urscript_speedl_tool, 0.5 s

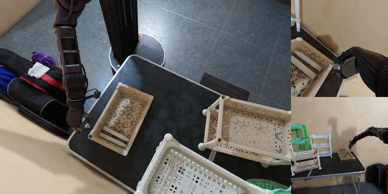R -229 676 161, 17 98 -12, -34 -5 -94, 16, tips 13 24 104, 20 52 105, 6 52 105, -8 35 50, -18 34 45. Camera 1475, 1 92 39, 100 -1 0

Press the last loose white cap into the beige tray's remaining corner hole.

speedl(in_tool([-0.004, 0.048, 0.040, -0.03, 0.01, 0.28]), a=5)
rq_move(251)
set_thumb([0.000, 0.000, 0.000])
set_index([0.000, 0.000, 0.000])
set_middle([0.000, 0.000, 0.000])
set_ring([0.000, 0.000, 0.000])
set_little([0.000, 0.000, 0.000])
